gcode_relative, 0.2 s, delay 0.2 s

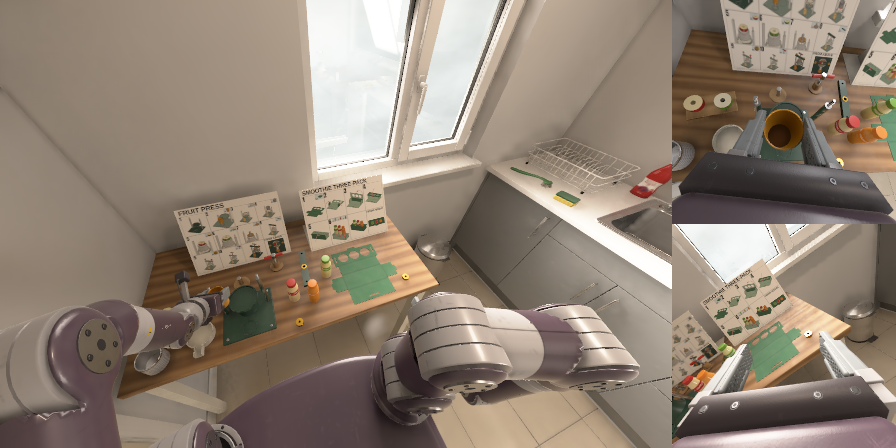R 209 -405 216, 92 -25 -29, -33 -90 -29, 94. L 445 199 252, 71 -11 -69, -16 -99 0, 50. Base. Camera 15 -29 874, 67 -24 -71, -34 -94 0

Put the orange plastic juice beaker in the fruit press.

T2 G91 G1 X-11.1 Y-10.8 Z-51.7 A0.1 B0.0 C-1.9 S46.0
